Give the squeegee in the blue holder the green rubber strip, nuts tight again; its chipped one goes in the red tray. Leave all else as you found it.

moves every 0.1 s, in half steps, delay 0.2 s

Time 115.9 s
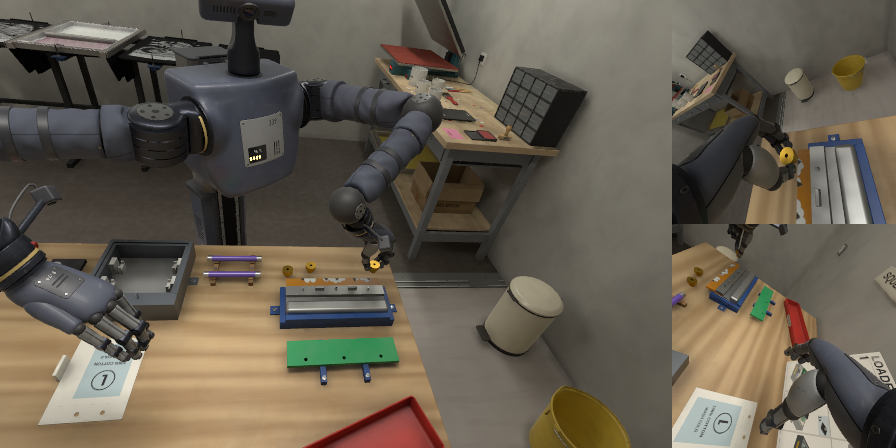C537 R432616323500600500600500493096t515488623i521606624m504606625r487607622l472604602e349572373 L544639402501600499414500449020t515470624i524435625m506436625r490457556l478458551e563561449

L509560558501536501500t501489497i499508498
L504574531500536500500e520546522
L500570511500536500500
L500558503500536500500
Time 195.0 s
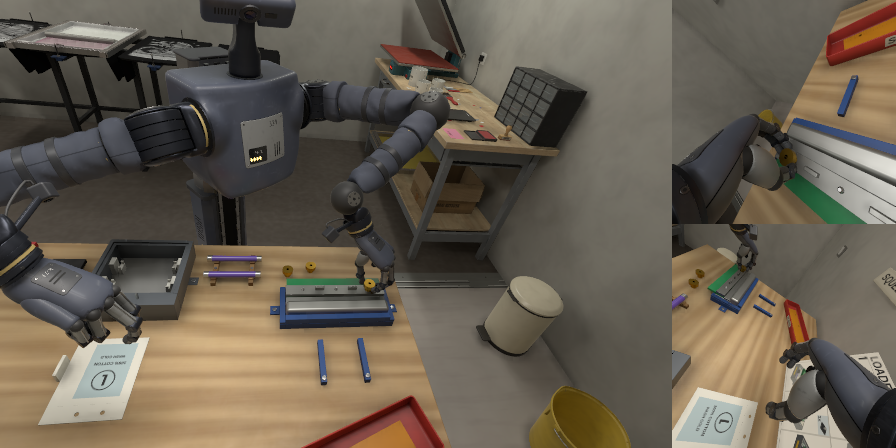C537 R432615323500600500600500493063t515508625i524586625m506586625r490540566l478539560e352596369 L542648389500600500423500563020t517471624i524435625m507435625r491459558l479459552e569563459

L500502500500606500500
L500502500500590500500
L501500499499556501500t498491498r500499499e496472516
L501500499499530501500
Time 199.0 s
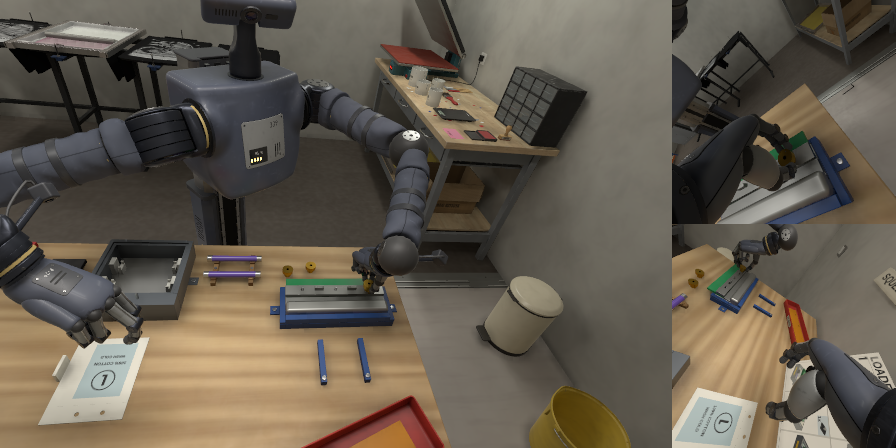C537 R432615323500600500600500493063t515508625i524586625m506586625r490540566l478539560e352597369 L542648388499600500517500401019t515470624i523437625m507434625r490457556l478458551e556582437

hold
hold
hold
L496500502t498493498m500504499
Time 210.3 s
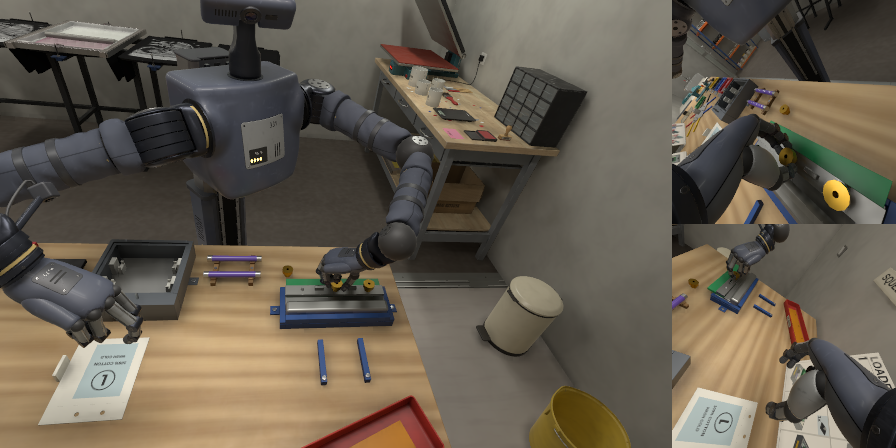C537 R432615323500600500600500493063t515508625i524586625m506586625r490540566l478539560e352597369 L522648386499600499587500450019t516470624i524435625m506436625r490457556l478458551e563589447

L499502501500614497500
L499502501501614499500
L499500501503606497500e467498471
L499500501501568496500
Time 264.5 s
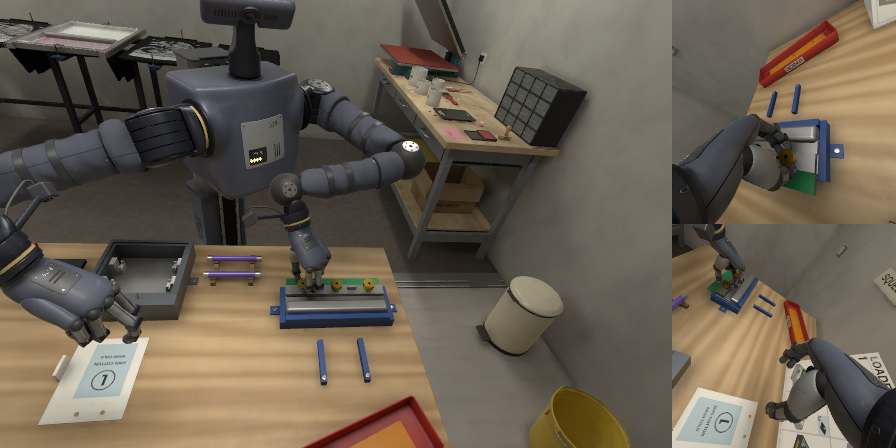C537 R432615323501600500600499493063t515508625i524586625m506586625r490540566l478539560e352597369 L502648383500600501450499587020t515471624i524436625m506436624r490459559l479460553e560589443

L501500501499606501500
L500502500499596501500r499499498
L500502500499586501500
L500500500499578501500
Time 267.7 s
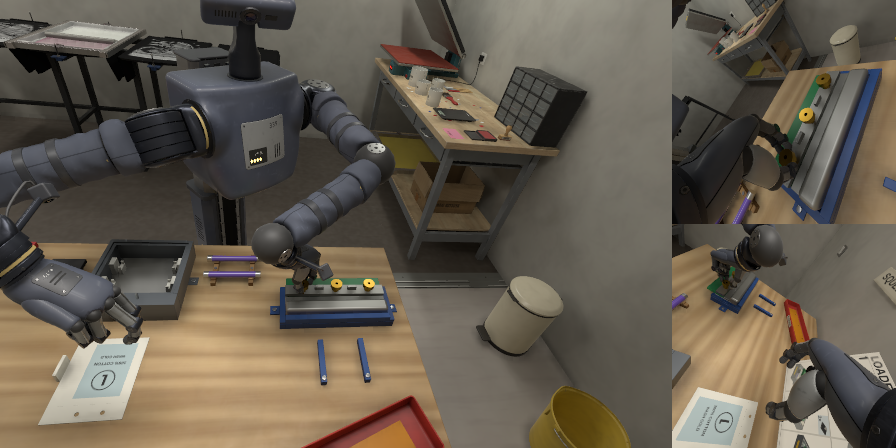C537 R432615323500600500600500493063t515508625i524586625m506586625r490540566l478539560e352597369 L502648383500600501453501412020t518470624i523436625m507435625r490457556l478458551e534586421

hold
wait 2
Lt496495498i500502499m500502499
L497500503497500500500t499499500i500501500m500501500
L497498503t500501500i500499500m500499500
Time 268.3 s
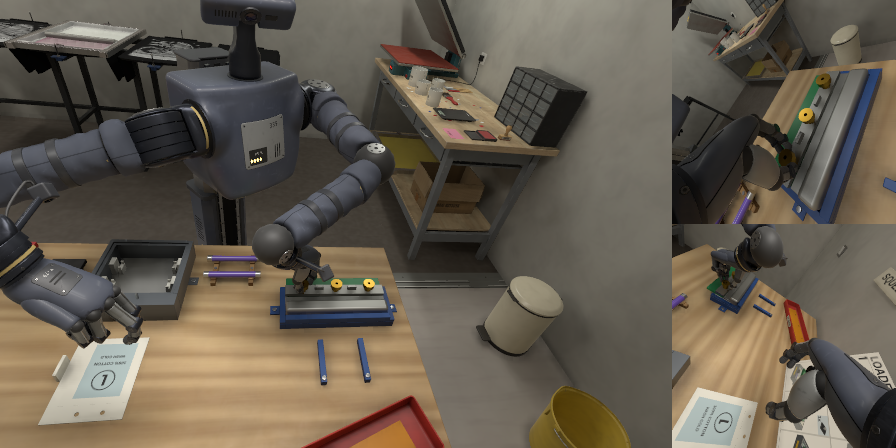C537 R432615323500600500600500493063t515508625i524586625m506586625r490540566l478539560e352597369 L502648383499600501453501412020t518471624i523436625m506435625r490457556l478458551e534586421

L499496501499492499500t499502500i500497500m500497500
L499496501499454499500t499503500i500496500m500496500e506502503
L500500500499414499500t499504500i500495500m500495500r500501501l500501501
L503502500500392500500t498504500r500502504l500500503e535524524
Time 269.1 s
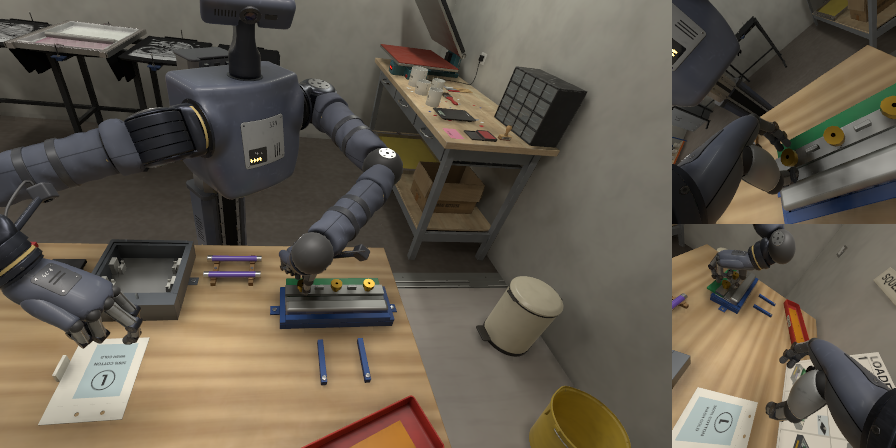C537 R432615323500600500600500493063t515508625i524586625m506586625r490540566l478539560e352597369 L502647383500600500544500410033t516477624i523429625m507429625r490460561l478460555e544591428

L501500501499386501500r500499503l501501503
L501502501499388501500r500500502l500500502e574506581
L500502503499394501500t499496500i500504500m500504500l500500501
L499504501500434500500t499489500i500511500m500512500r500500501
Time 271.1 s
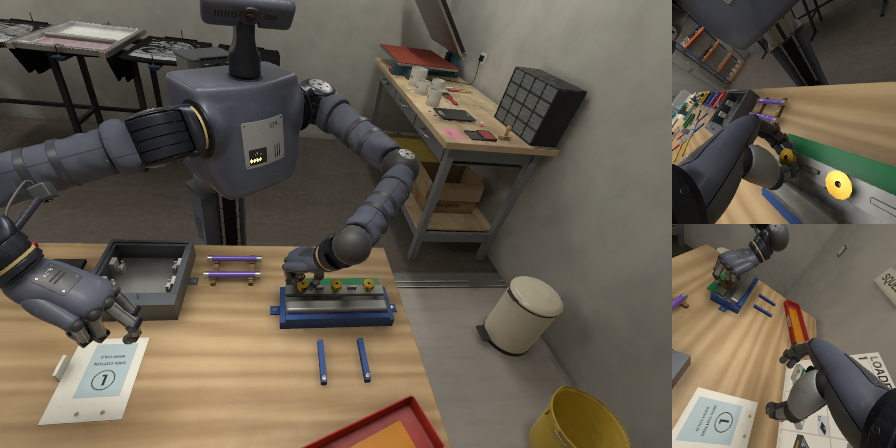C537 R432615323500600500600500493063t515508625i524586625m506586625r490540566l478539560e352597369 L502648384499600500583501445019t520470624i524436625m506436625r490459557l479460552e554595437

Lm501503499r499499499l500499499
hold
Lt493494498i500503499m501503499l500499500
L499502499500502500500t498498500i500501500m500501500r501500500l500500501
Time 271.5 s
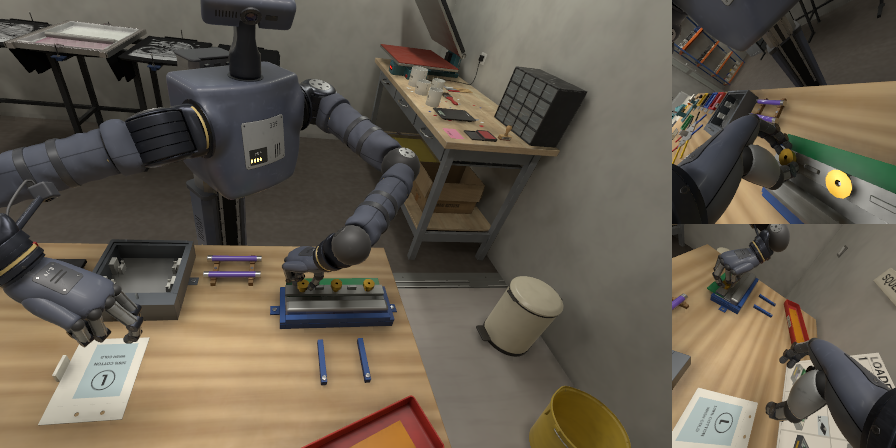C537 R432615323500600500600500493063t515508625i524586625m506586625r490540566l478539560e352597369 L502648384500600500583500445019t519470624i524436625m506436625r490458556l478459551e554594437

Lt500501500i500499500m499499500l500501501
Lt500502500i500498500m499498500
L499500499500498500500t499503500i500496500m500496500
L500478500500484500500t499504500i500496500m500495500
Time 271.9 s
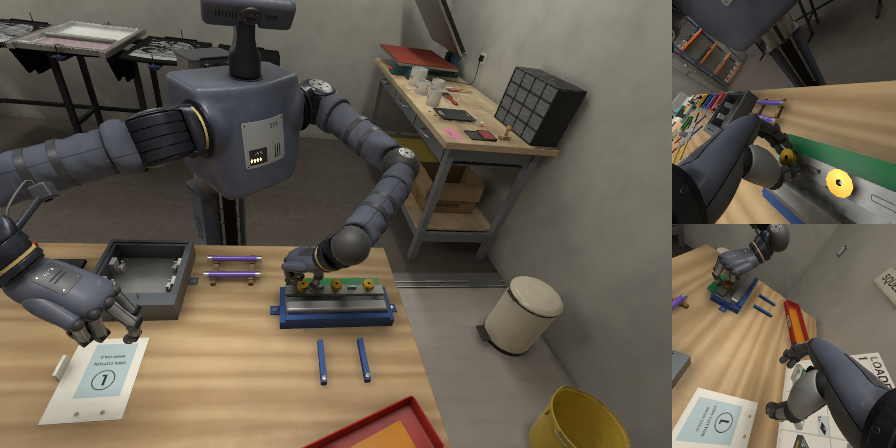C537 R432615323500600500600500493063t515508625i524586625m506586625r490540566l478539560e352597369 L502648383500600500583500444023t520473625i524434625m505435625r491458556l478459552e553594436

L501452501500472500500t498503500r499501502l501500501
L502428504500466500500t497511500i500490500m500489500r499502506
L500414511500464500500t497518500i500482500m501482500l501501505e533456532
L498422534500464500500t497519500i500481500m501481500l500501504e545454551
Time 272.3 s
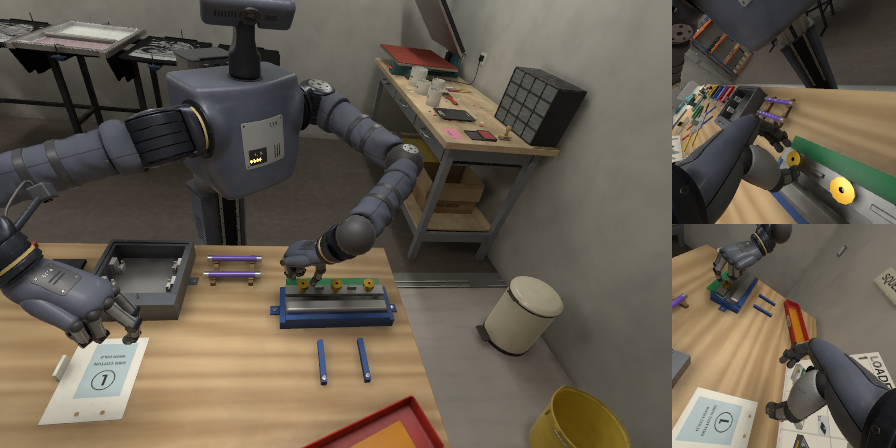C537 R432615323500600500600500493063t515508625i524586625m506586625r490540566l478539560e352597369 L502639384500600500591500459035t518478625i524428625m505428625r490459559l479459552e557590440

L497440558500464500500r500500502
L498468572500464500500r500500502l500500502
L498490572501466501500r500500502
L497500558501466501500r500500502l500500502
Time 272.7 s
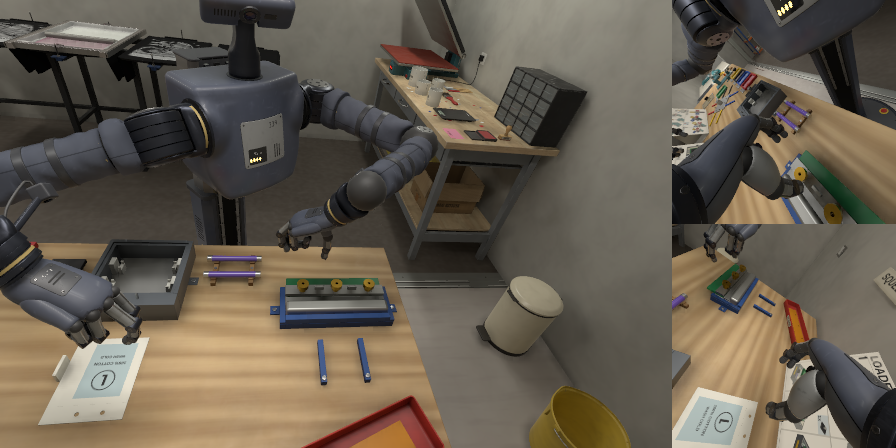C537 R432615323500600500600500493063t515508625i524586625m506586625r490540566l478539560e352596369 L502626394500600500599500484072t515496625i524410625m506409625r490460563l478461557e567582452

L497502541501468501500r500500502
L498502523500478500500l500500501e515490534
Ll501500501e506492514
hold
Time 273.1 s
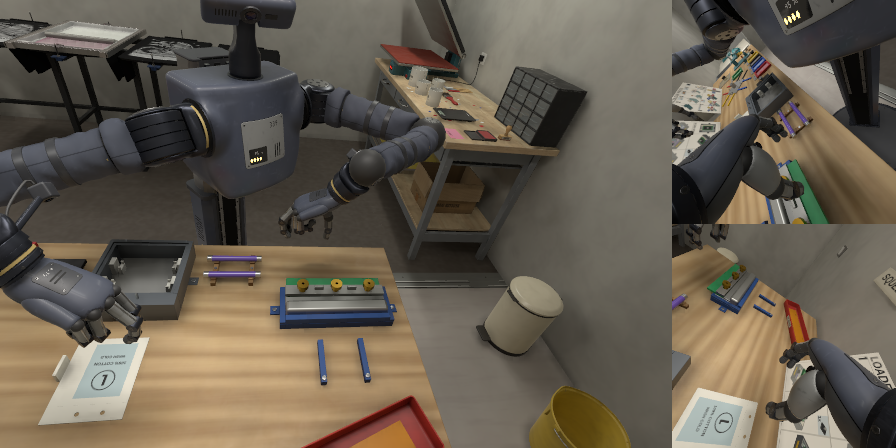C537 R432615323500600500600500493063t515508625i524586625m506586625r490540566l478539560e352596369 L501625403500600500600500505073t515497625i524410625m506409625r490460565l478461558e572582462

hold
hold
hold
hold
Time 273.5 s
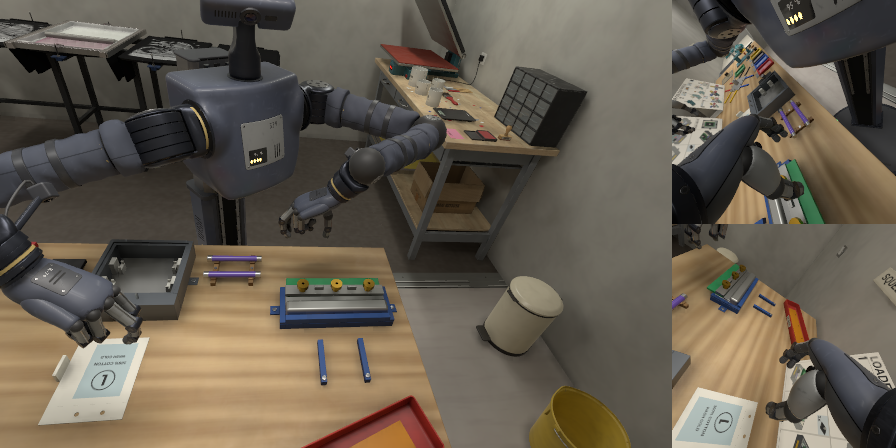C537 R432615323500600500600500493063t515508625i524586625m506586625r490540566l478539560e352597369 L501626403500600500600500506073t515497625i524410625m506409625r490460566l479461559e573581464

hold
hold
hold
hold
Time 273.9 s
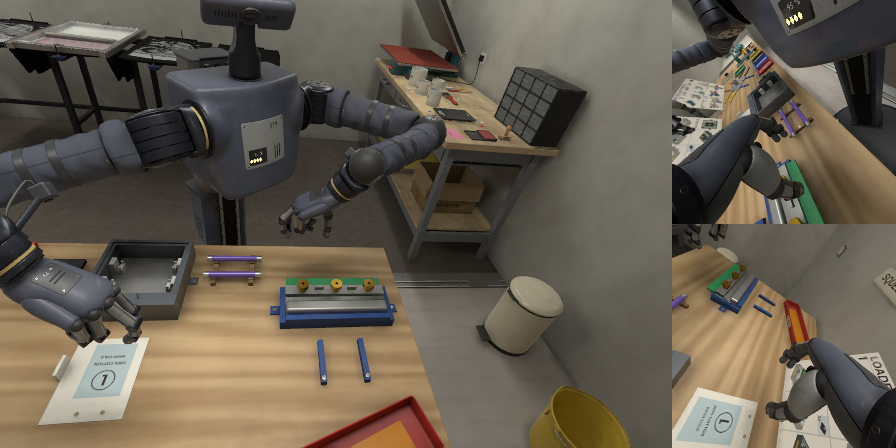C537 R432615323500600500600500493063t515508625i524586625m506586625r490540566l478539560e352597369 L501626403500600500600500506073t515497625i524410625m506409625r490460566l479461559e573581464

hold
hold
hold
hold
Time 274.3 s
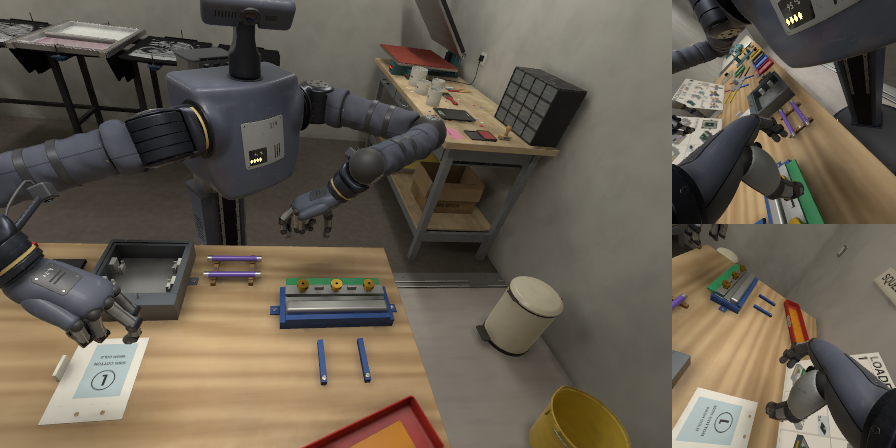C537 R432615323500600500600500493063t515508625i524586625m506586625r490540566l478539560e352597369 L501626403500600500600500506073t515497625i524410625m506409625r490460566l479461559e573581464

done
